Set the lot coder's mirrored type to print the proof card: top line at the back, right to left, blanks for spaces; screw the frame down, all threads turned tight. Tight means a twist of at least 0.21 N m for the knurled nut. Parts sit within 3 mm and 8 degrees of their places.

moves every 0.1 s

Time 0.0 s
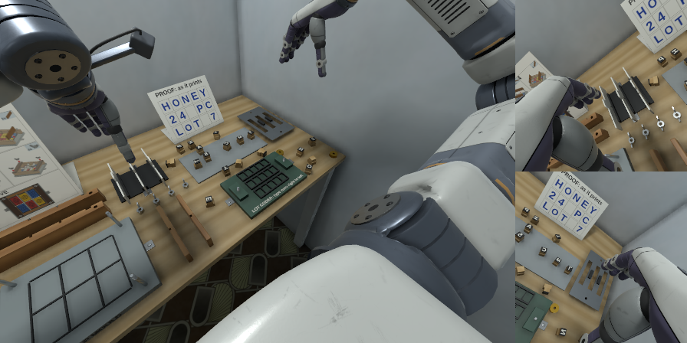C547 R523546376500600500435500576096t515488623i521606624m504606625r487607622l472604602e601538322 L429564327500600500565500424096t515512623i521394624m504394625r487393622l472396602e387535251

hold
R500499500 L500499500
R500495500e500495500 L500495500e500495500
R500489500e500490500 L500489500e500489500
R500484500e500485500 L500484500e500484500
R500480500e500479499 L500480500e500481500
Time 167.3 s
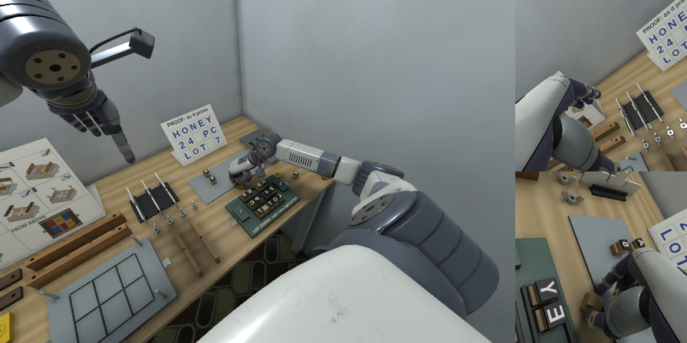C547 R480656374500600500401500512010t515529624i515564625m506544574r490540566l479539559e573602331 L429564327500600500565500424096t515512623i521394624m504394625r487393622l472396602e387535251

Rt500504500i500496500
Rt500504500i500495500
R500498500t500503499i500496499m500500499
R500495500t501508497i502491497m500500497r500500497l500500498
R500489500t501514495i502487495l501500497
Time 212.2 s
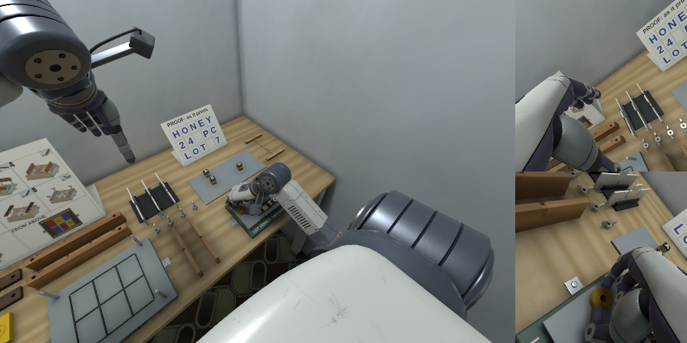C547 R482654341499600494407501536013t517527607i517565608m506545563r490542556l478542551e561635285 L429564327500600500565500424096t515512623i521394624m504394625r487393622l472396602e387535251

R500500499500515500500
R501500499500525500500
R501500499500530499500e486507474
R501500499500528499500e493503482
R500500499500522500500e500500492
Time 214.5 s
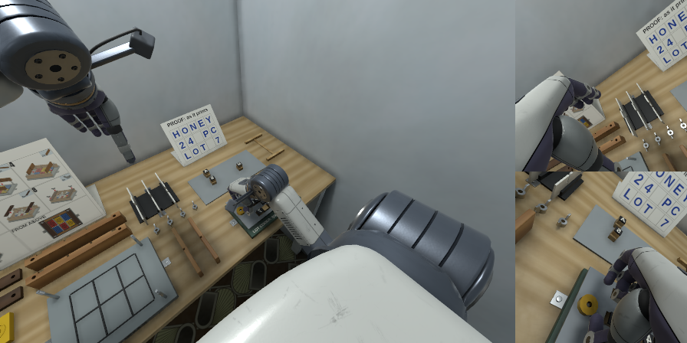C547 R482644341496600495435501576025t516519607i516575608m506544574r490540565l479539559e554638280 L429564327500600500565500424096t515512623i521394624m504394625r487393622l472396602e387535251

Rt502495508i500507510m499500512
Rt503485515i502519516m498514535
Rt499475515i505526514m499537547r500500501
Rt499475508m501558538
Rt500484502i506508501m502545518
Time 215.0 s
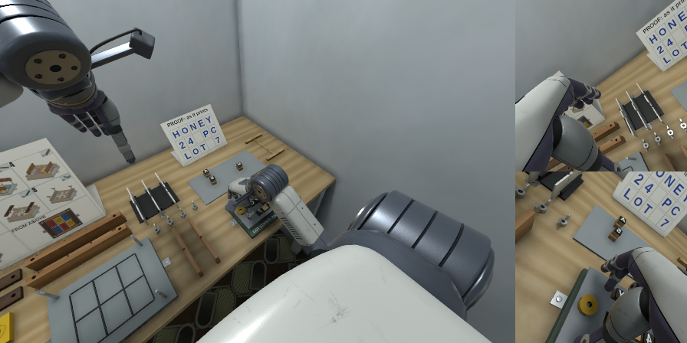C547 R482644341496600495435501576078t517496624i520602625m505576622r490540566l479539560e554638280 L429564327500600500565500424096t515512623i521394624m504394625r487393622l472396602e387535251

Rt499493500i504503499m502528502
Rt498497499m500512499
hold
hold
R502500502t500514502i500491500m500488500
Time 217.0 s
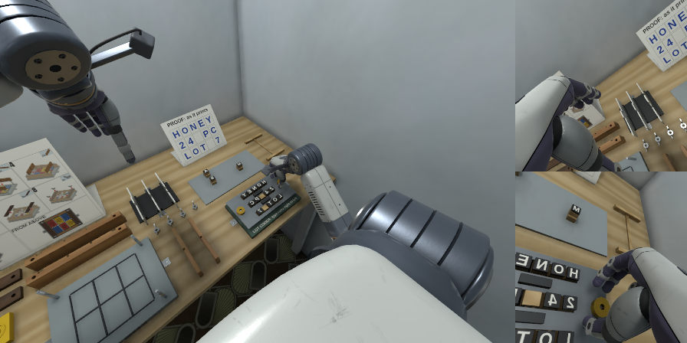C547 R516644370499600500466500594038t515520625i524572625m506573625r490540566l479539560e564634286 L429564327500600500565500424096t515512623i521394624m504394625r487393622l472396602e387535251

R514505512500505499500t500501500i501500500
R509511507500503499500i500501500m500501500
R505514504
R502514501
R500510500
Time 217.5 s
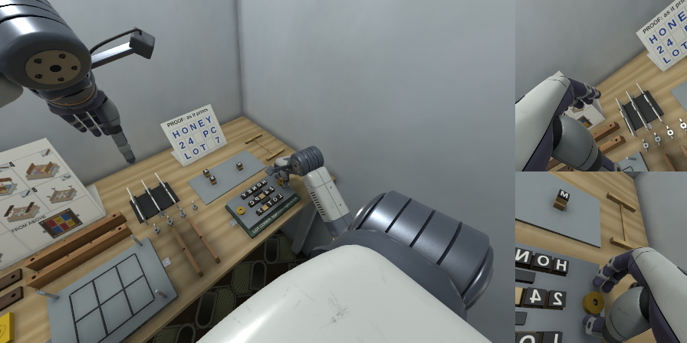C547 R519649373500600500470500595038t515520625i524573625m506574625r490540566l479539560e564634285 L429564327500600500565500424096t515512623i521394624m504394625r487393622l472396602e387535251

R499506499
hold
R500501500
hold
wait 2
R499498504t500498500i500502500m500502500
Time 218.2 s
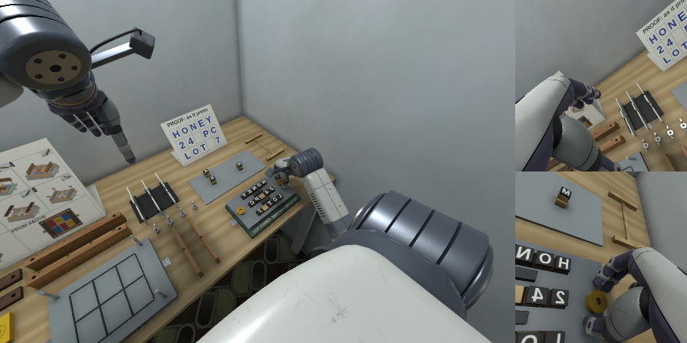C547 R519651373500600500470500595038t515520625i524573625m506574625r490540566l479539560e564635284 L429564327500600500565500424096t515512623i521394624m504394625r487393622l472396602e387535251

R497497507
R494498508m500501500
R491499506
R488500506
R486501507t501504499
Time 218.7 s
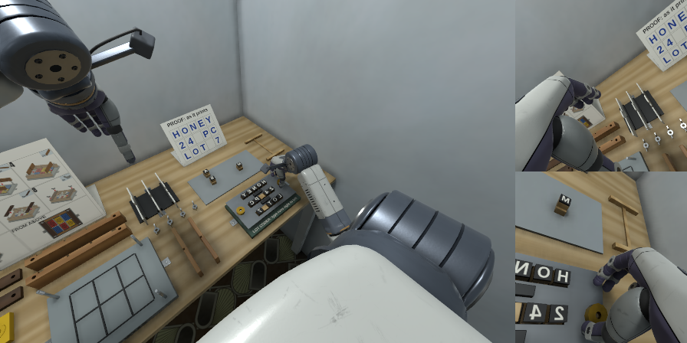C547 R515650376500600500470500595047t514513625i524575625m506575625r490540566l479539560e562635288 L429564327500600500565500424096t515512623i521394624m504394625r487393622l472396602e387535251

R488501512t501507499
R494501516t501509499
R502500517t499509499
R510500515t497509499
R515500510
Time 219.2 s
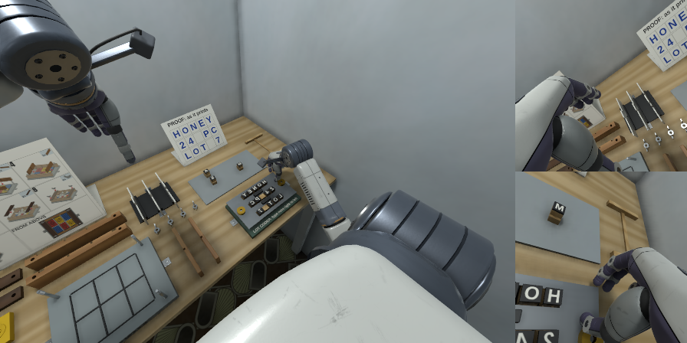C547 R515650382500600500470500595037t520523624i524575625m506575625r490540566l479539560e560634293 L429564327500600500565500424096t515512623i521394624m504394625r487393622l472396602e387535251

R518500505t493502500
R518500498t493498500
R515501492t494495501
R510501487t495492501
R503500483t498490502
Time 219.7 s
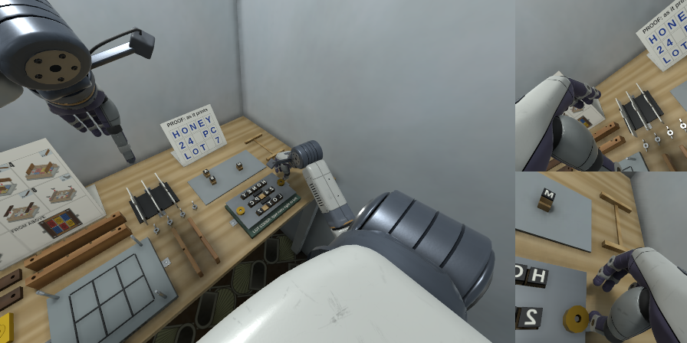C547 R521650380500600500470500595034t511526623i524575625m506575625r490540566l479539560e564633291 L429564327500600500565500424096t515512623i521394624m504394625r487393622l472396602e387535250

R495500484t500489502
R489500487t503489502
R485501492t506492501
R482501497t509496500
R483501504t509501500
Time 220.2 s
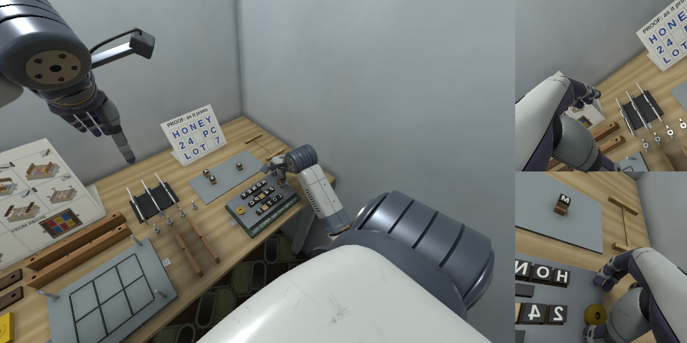C547 R515650376500600500470500595050t512510625i524575625m506575625r490540566l479539560e562635288 L429564327500600500565500424096t515512623i521394624m504394625r487393622l472396602e387535251

R486501511t508505500
R495501515t504507500
R503500516t502508500
R510500513t500506499
R514500509t496506499
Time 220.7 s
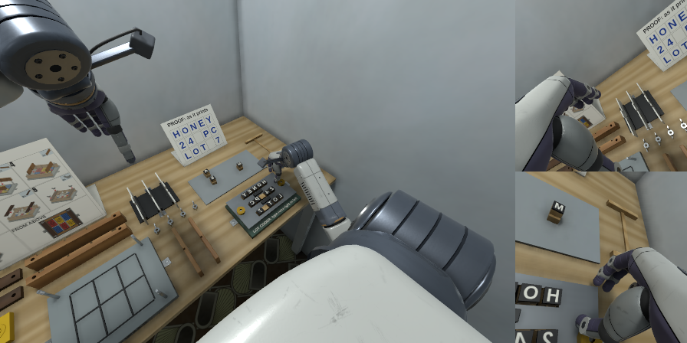C547 R515650383500600500470500595041t525519624i524575625m506575625r490540566l479539560e560634293 L429564327500600500565500424096t515512623i521394624m504394625r487393622l472396602e387535251

R517500504t493504499
R518500499t491501500
R516500491t489496501
R511501486t490492501
R503501483t492488502
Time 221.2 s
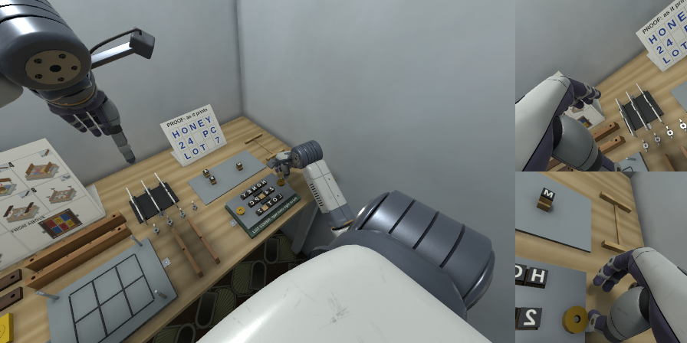C547 R521650380500600500470500595033t511527623i524575625m506575625r490540566l479539560e563633290 L429564327500600500565500424096t515512623i521394624m504394625r487393622l472396602e387535250

R495500483t497487502
R489500486t501489501
R485501490t504491501
R483502497t507495501
R483501503t509500501
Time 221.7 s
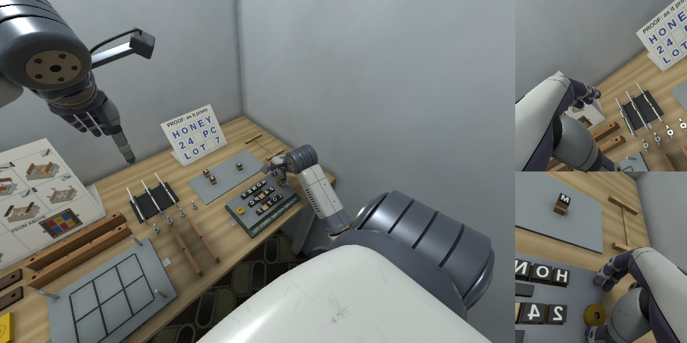C547 R516650376500600500470500595051t509509624i524575625m506575625r490540566l479539560e562635288 L429564327500600500565500424096t515512623i521394624m504394625r487393622l472396602e387535251

R487501511t509504501
R493501515t508508500
R501501516t504511500
R508501514t501513499
R514500510t497512499
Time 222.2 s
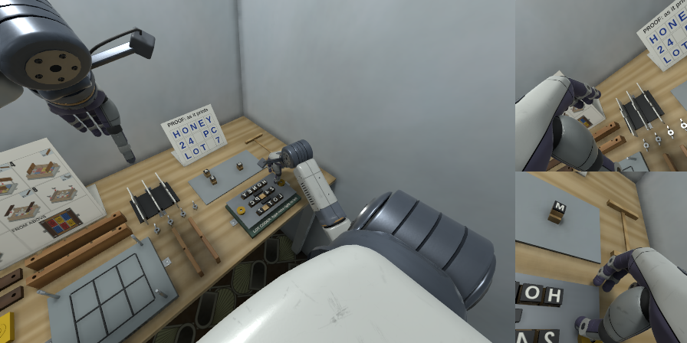C547 R515650382500600500470500595042t524518625i524575625m506575625r490540566l479539560e560634293 L429564327500600500565500424096t515512623i521394624m504394625r487393622l472396602e387535251

R518500505t493509499
R519500498t491503499
R516500492t490498500
R510500486t491494501
R503500483t493490502
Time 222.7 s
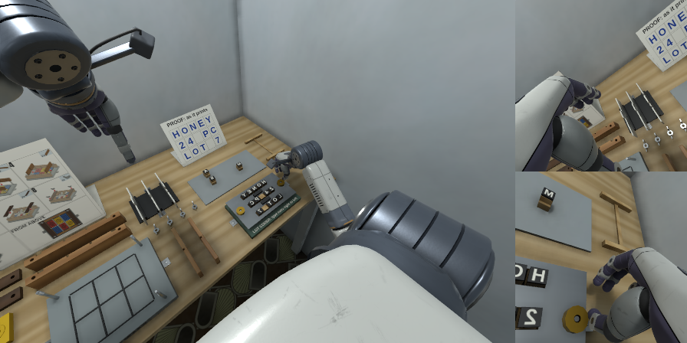C547 R521650380500600500470500595031t512529623i524575625m506575625r490540566l479539560e564633290 L429564327500600500565500424096t515512623i521394624m504394625r487393622l472396602e387535250

R495500484t497488502
R489501486t501487502
R485501491t505488501
R482502496t509492501
R483502504t511498501
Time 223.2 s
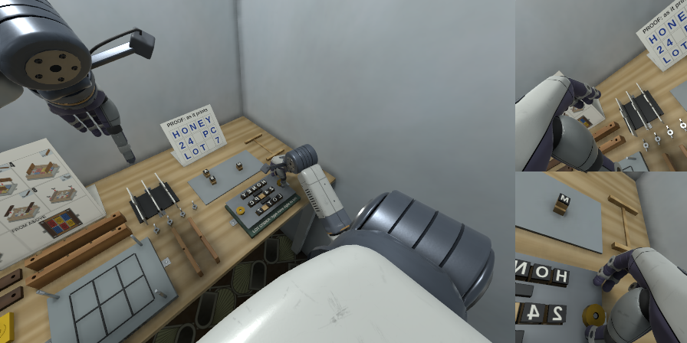C547 R516650376500600500470500595049t508511624i524575625m506575625r490540566l479539560e562635288 L429564327500600500565500424096t515512623i521394624m504394625r487393622l472396602e387535251

R486502510t510503501
R494501515t507508500
R502501516t503509500
R509500513t500509499
R514500509t496509499
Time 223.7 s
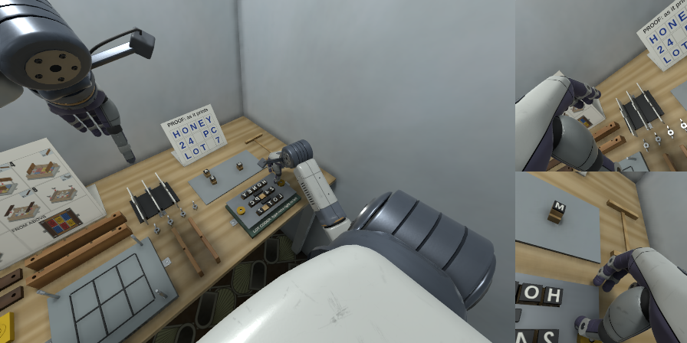C547 R515650382500600500470500595043t525517624i524575625m506575625r490540566l479539560e560634293 L429564327500600500565500424096t515512623i521394624m504394625r487393622l472396602e387535251

R519500506t493507499
R522500502
R523500494t485500500
R521500485t483495501
R509501477t487491501
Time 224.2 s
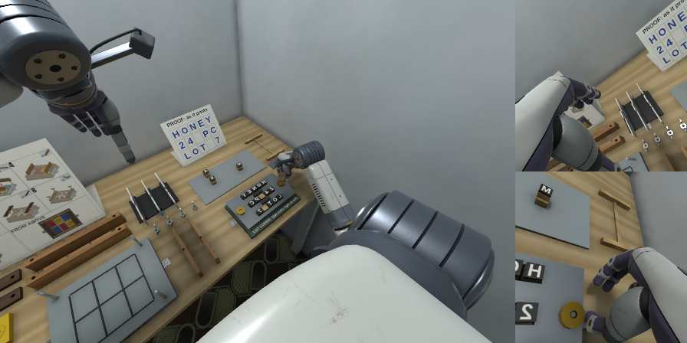C547 R523650380500600500470500595037t514523623i524575625m506575625r490540566l479539560e564633290 L429564327500600500565500424096t515512623i521394624m504394625r487393622l472396602e387535250

R496499476t496494501e500505481
R489500481t502497501e495505486
R488501487t505498501
R494501494
hold
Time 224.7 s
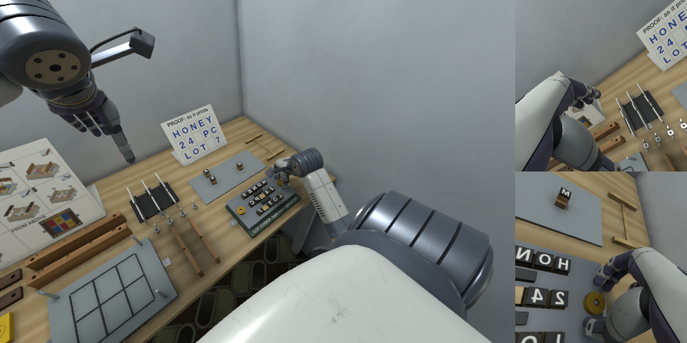C547 R519650373500600500470500595042t515518625i524575625m506575625r490540566l479539560e564635284 L429564327500600500565500424096t515512623i521394624m504394625r487393622l472396602e387535251

hold
hold
R499500500
hold
Rt500502500i500499500
R500499500t500506499i500497499m500498499l500500499
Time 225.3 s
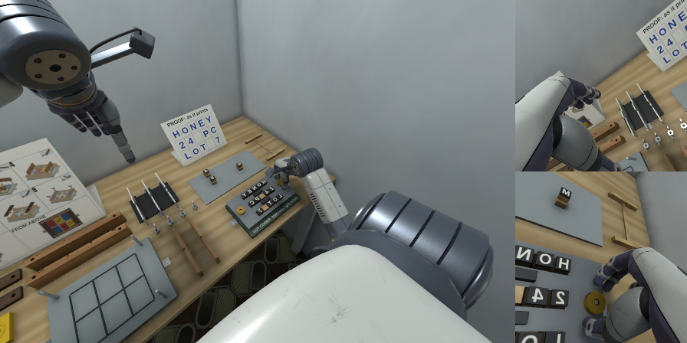C547 R519650373500600500470500595041t515519625i524575625m506575625r490540566l479539560e564635284 L429564327500600500565500424096t515512623i521394624m504394625r487393622l472396602e387535251

R500498500t500501500i500499500m501500500l499500500
R500494500t500501500i500499500m500499500
R499491499500499500500t500499500r500500501
R496488496500495500500
R490488492500490500500l501500500
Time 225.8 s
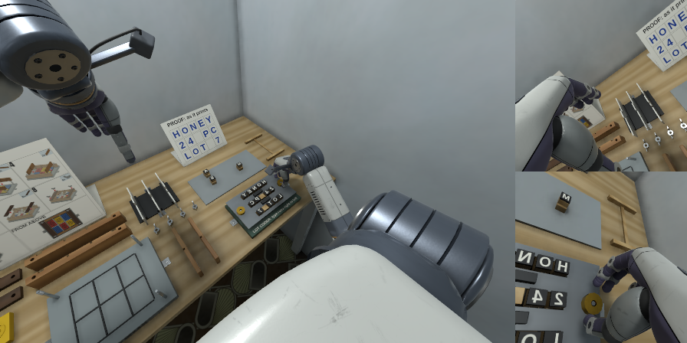C547 R519647372500600500467500595037t515521624i524573625m506574625r490540566l478539560e564634285 L429564327500600500565500424096t515512623i521394624m504394625r487393622l472396602e387535251

R480492483500480500500
R470497475500470500500
R462499467500461500500
R457500463500456500500
R454500461500453500500e508491519
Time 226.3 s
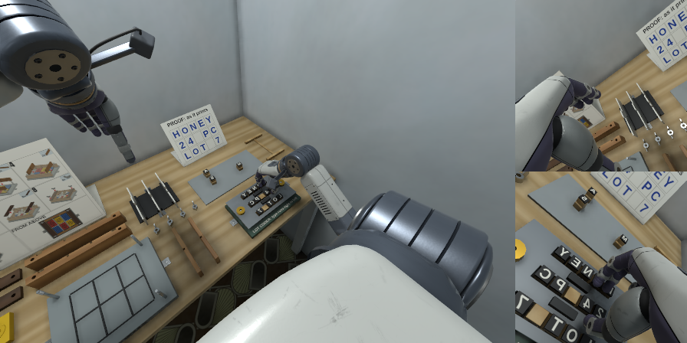C547 R503645359501600500423500564037t515521624i524573625m506574625r490540566l479539560e571631289 L429564327500600500565500424096t515512623i521394624m504394625r487393622l472396602e387535251

R454500461499453501500e500493524
R458500464499457501500e494494527
R464501469499463501500e490496525
R474504478500473501500
R483509486500483500500
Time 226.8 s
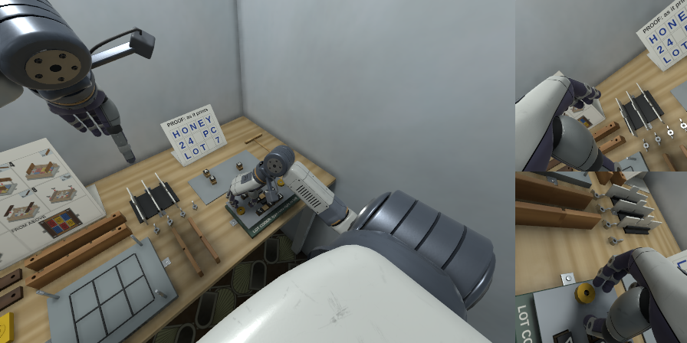C547 R484645343500600500400500502037t515521624i524573625m506574625r490540566l479539560e569628300 L429564327500600500565500424096t515512623i521394624m504394625r487393622l472396602e387535251

R492512493500492500500
R497511498
R500509500
R500506500
hold
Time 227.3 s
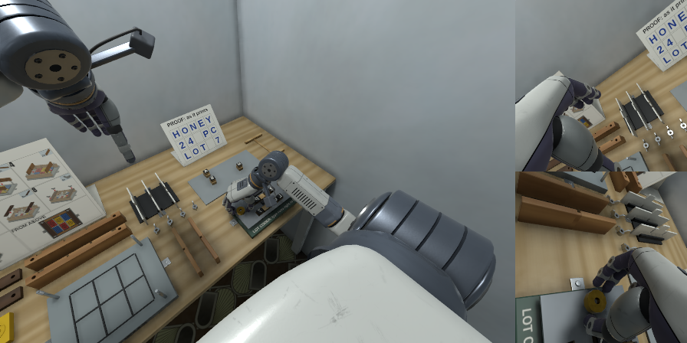C547 R482650341500600500400500495037t515521624i524573625m506574625r490540566l479539560e568629300 L429564327500600500565500424096t515512623i521394624m504394625r487393622l472396602e387535251

hold
hold
R496498500t500498500i500502500m500501500
R491497499
R490498497
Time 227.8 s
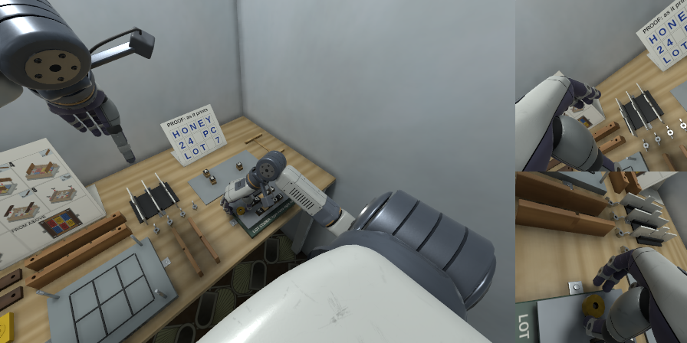C547 R480650341500600500400500495040t515520624i524574625m506574625r490540566l479539560e566629301 L429564327500600500565500424096t515512623i521394624m504394625r487393622l472396602e387535251

R492499494t500499500
R491500489
R489500487t501504500
R485500491t502507500
R483500498t502509500
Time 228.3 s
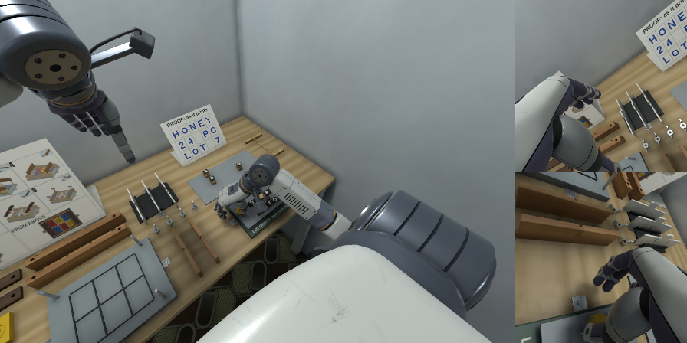C547 R475650337500600500400500495048t517512625i524575625m506575625r490540566l479539560e563630300 L429564327500600500565500424096t515512623i521394624m504394625r487393622l472396602e387535251

R484501506t500511499
R488501513t497511499
R494500517t495508499
R501500518t493503499
R508500516t494499500e501498505
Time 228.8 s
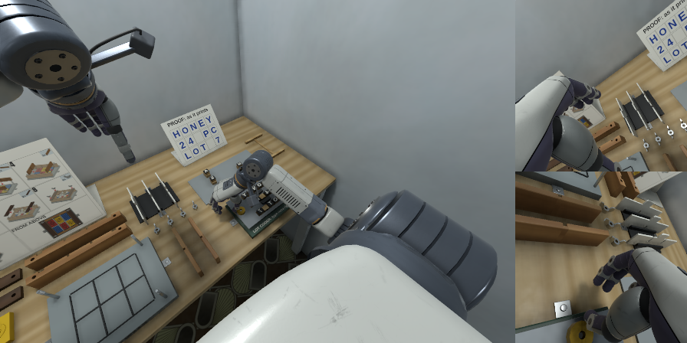C547 R471650341500600500400500495034t516526624i524575625m506575625r490540566l479539560e559630304 L429564327500600500565500424096t515512623i521394624m504394625r487393622l472396602e387535251

R512500513t496496500e505498501
R515500505t497493501
R516500498t498491501
R514500491t500489502
R510501486t503489502
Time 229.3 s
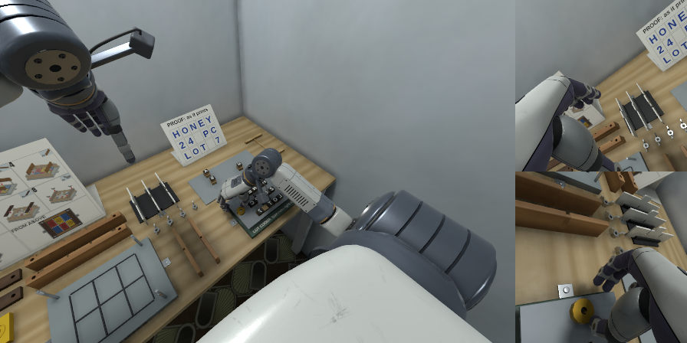C547 R478650343500600501400500495039t508521624i524575625m506575625r490540566l479539560e563629303 L429564327500600500565500424096t515512623i521394624m504394625r487393622l472396602e387535250

R504501483t506491501
R498501482t509495501
R491501485t509500500
R486501489t507504500
R484501498t504506500
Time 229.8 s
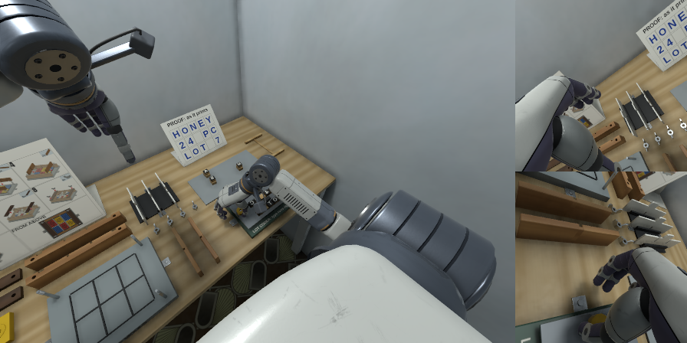C547 R475650336500600500400500495048t518512625i524575625m506575625r490540566l479539560e564630300 L429564327500600500565500424096t515512623i521394624m504394625r487393622l472396602e387535251

R484501506t501508500
R489500512t499507500
R494500516t495507500
R501500518t492505500
R507500518t490501500
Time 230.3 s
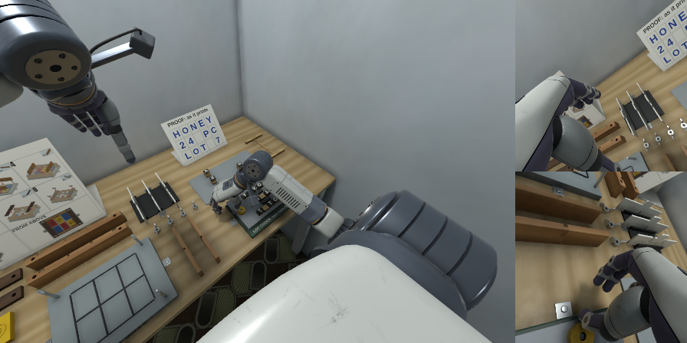C547 R471650341500600500400500495035t523525624i524575625m506575625r490540566l479539560e559630304 L429564327500600500565500424096t515512623i521394624m504394625r487393622l472396602e387535251

R513500513500499500500t489496500e506498502
R517500507t490492500
R518500499t493489501
R515500491t497488501
R510501486t501490501
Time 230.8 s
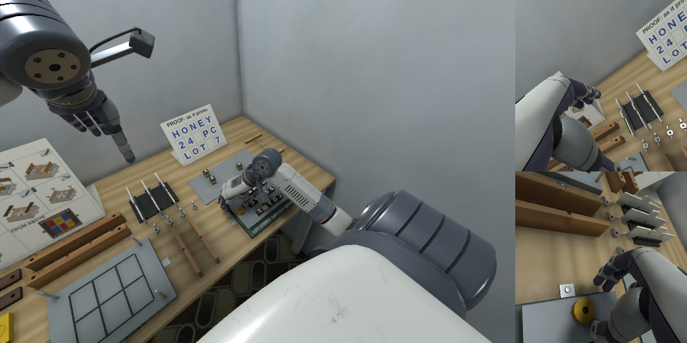C547 R478650342500600500400500494042t507518624i524575625m506575625r490540566l479539560e563629303 L429564327500600500565500424096t515512623i521394624m504394625r487393622l472396602e387535251

R504501484t504494501
R497501484t507497501
R491501485t507501500
R486500491t506504500
R483500498t505508500
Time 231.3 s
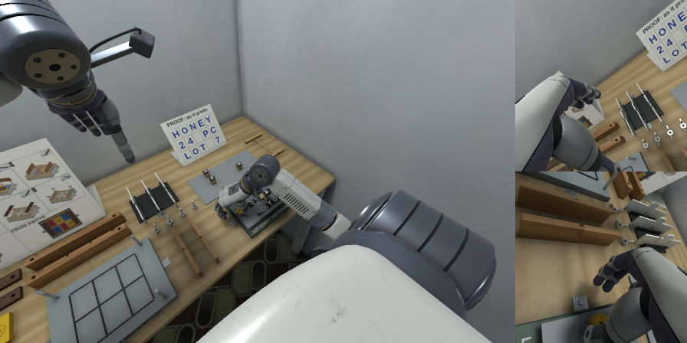C547 R475650336500600500400500494051t516509625i524575625m506575625r490540566l479539560e563630300 L429564327500600500565500424096t515512623i521394624m504394625r487393622l472396602e387535251

R484500506t503510500
R488500513t500512499
R494500517t496512499
R499500519t492510499
R506500519t488505500
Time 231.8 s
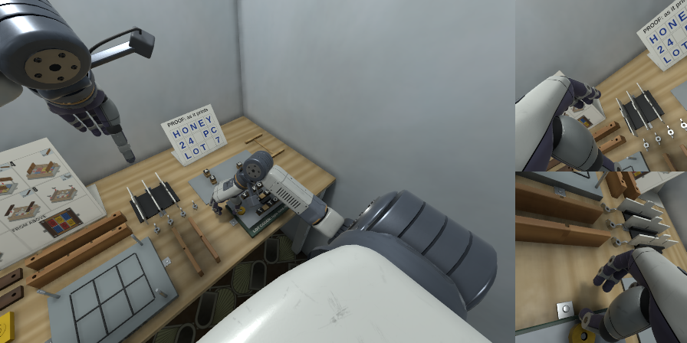C547 R472650342500600500400500495033t522526623i524575625m506575625r490540566l479539560e559630304 L429564327500600500565500424096t515512623i521394624m504394625r487393622l472396602e387535251

R512500516t488499500e504497502
R516500508t490494501
R517500499t493490501
R514500491t498489501
R509500487t501491501
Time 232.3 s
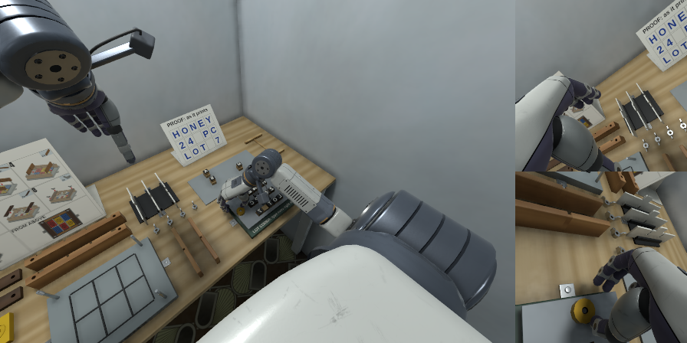C547 R478650343500600500400500494038t506522623i524575625m506575625r490540566l479539560e563629303 L429564327500600500565500424096t515512623i521394624m504394625r487393622l472396602e387535251

R504500484t505492501
R498501483t508495501
R491501485t510499501
R486501490t510504501
R483501498t508507500
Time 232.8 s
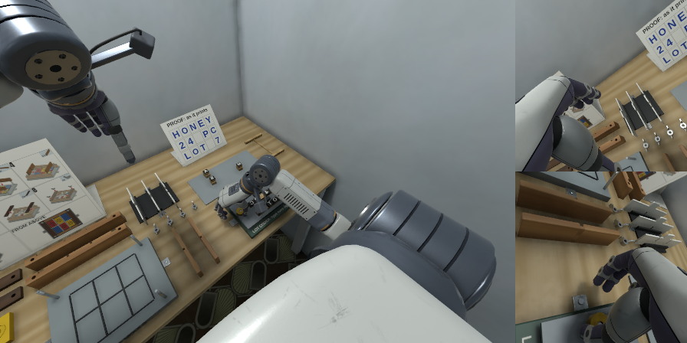C547 R476650337500600500400500494050t514509625i524575625m506575625r490540566l479539560e563630300 L429564327500600500565500424096t515512623i521394624m504394625r487393622l472396602e387535251

R483501506t505510500
R488500513t501511500
R493500516t497511500
R500500518
R506500519t492503500
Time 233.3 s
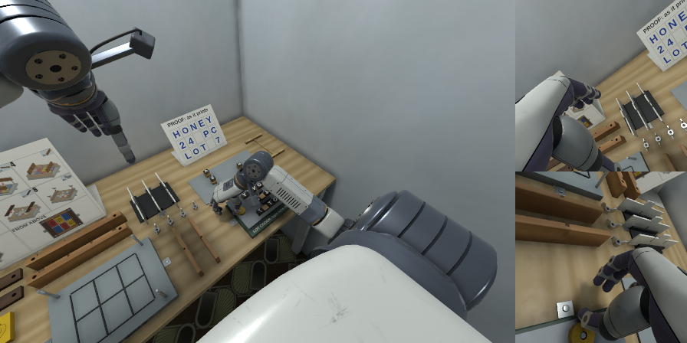C547 R472651342500600500400500495033t524527624i524575625m506575625r490540566l479539560e559630304 L429564327500600500565500424096t515512623i521394624m504394625r487393622l472396602e387535251

R513499518t490498500
R518500514t489493500e509497501
R522500504t490487501
R522500493t494488501
R516499487t499493500
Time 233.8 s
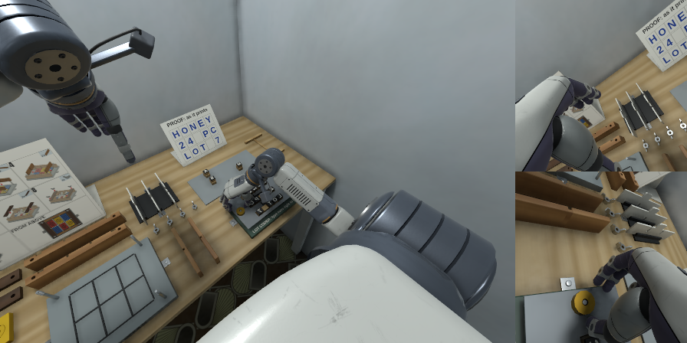C547 R480650344500600500400500494041t511519624i524575625m506575625r490540566l479539560e564629303 L429564327500600500565500424096t515512623i521394624m504394625r487393622l472396602e387535251

R509500487t503498500
R504500492
hold
Rt502501500
hold
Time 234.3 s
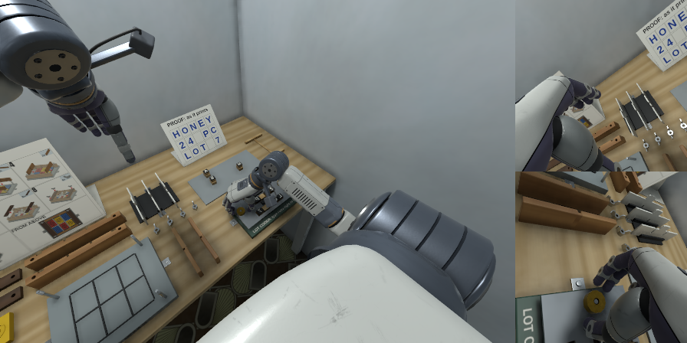C547 R482650341500600500400500494042t515518624i524575625m506575625r490540566l479539560e568629300 L429564327500600500565500424096t515512623i521394624m504394625r487393622l472396602e387535251

hold
R499500500500496500500t500502500i500499500m500499500r500500499
R499501500500490500500t500506500i500497500m500497500r500500498l500500499
R500501501500480500500t500501500i500499500m500499500r500500499l499500500
R500501501500470500500t500505500i500497500m500497500r500500499l500500499e494490526
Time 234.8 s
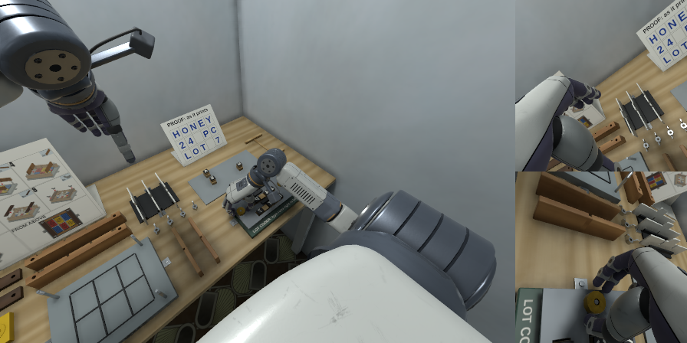C547 R482650341500600500403500475037t515521624i524573625m506573625r490540565l478539559e568627304 L429564327500600500565500424096t515512623i521394624m504394625r487393622l472396602e387535251

R500501501500462500500t500499500i501500500m500501500r500500501l500500501
R499501500500457500500i501500500
R499501501500459500500i500501500m500501500
R499501501500464500500t500498500
R500501500500473500500t499498501e490486523
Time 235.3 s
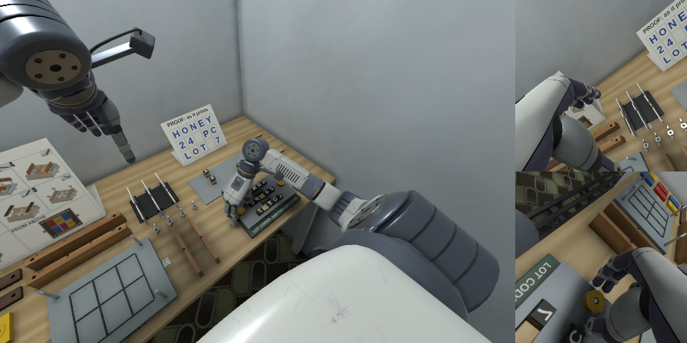C547 R482651341500600501440500420037t516521624i524573625m506573625r490540566l479539560e560621320 L429564327500600500565500424096t515512623i521394624m504394625r487393622l472396602e387535251

R500501500500483500500
R501501501499492500500
R500502501
hold
hold
R500502500500501500500t499505500i500495500m500495500
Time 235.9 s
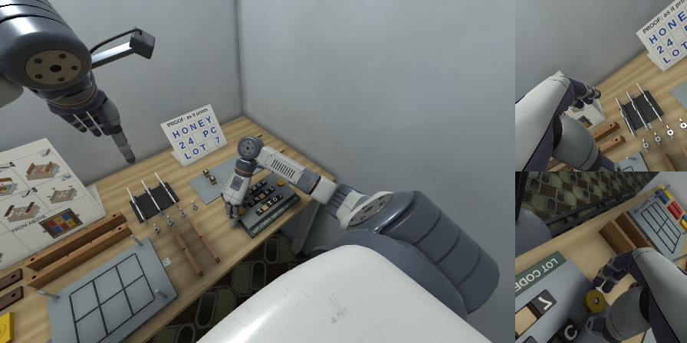C547 R482651341500600500449500414037t516521625i524573625m506573625r490540566l479539560e558618324 L429564327500600500565500424096t515512623i521394624m504394625r487393622l472396602e387535251

R500502500500502500500
R500502500500503500500t499506500i500495500
R500502500500503501500t499506499i500495500m500495500
R500502499500505501500t500506499i500495500m500495500
R500502499499508500500t500506499i500498500
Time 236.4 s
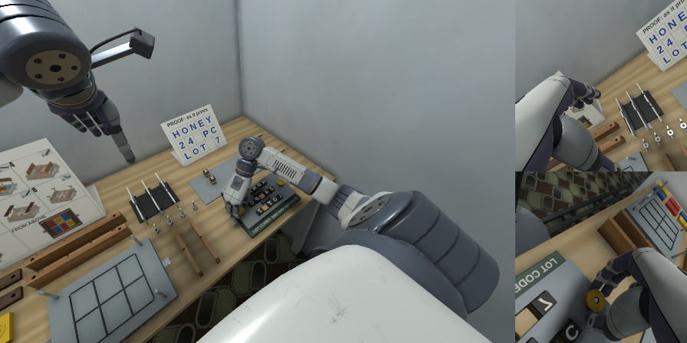C547 R482651341500600500446500416025t515526624i524566626m506566625r490540566l479539560e560618323 L429564327500600500565500424096t515512623i521394624m504394625r487393622l472396602e387535251

R500502500499514500500t501500500i500501500m500495500
R500502500500519500500t501506499i499497499m500498499
R501502500500522500500t503518495i498490497m500492497r500501498l500500498
R501502500500522500500t505530489i498484495m499487494r500500497l501500497
R500502500500522500500t507533487i498483495m499484493
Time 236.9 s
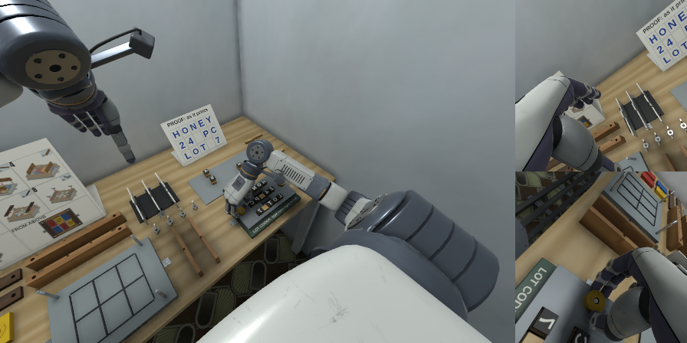C547 R482651341500600500424500435021t512528624i524565625m506564625r490540564l479539558e565620318 L429564327500600500565500424096t515512623i521394624m504394625r487393622l472396602e387535251

R500501500500523500500m499484492r500500497l501501497
R500501500500523500500t510532487r500500497
R500501500500522500500m500484493l500500498
R500501500500517500500t513532487i496484494r500500497l500500498
R500501500500512500500
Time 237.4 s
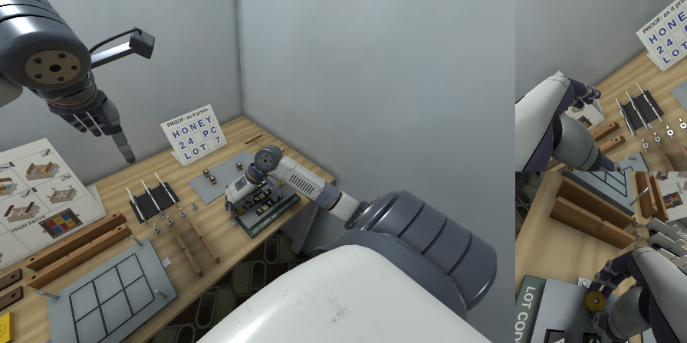C547 R482651341500600500407500463019t508530623i525563625m506563625r490540561l479540555e570622311 L429564327500600500565500424096t515512623i521394624m504394625r487393622l472396602e387535251

R500501499500509500500t515532487r500500497l500501498
R500501499500509500500
R500501500500509500500t516533486r500501498l500501498
R500501500500508500500
R500501500500508500500t517533486
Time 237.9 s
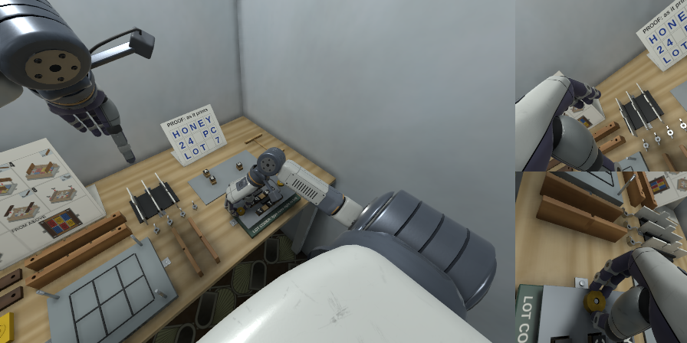C547 R482651341499600499403499477019t508529623i525563625m507564625r491541557l478541552e571623308 L429564327500600500565500424096t515512623i521394624m504394625r487393622l472396602e387535251

R500501500501508500500t518533486i496484494m498483492r499501499l500501499
R500501500501509500500
R499501501500509500500
R499501501500508500500m501484493r500502499
R499501501500508500500
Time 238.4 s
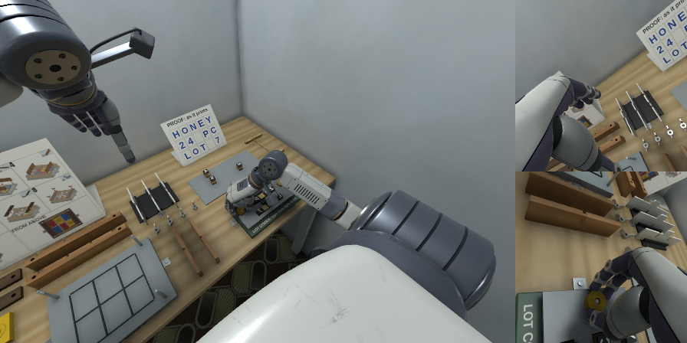C547 R482651341500600500401500490019t514529624i525563625m504563625r490542556l478542551e572624305 L429564327500600500565500424096t515512623i521394624m504394625r487393622l472396602e387535251

R500500500500498500500
hold
hold
Ri495483493m500484492
hold
R499500499500503500500
